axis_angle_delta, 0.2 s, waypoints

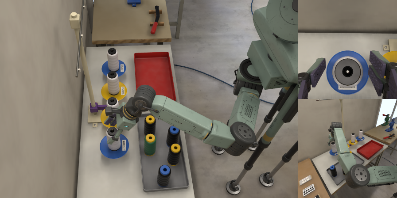R 847 138 206, 51 -5 -86, -10 -100 0, 72. Camera 831 742 1249, -12 -57 -81, -98 18 2

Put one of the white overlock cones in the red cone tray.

position: 0.0 0.0 -3.5; rotation: -0.45 -0.67 -0.59 0.2
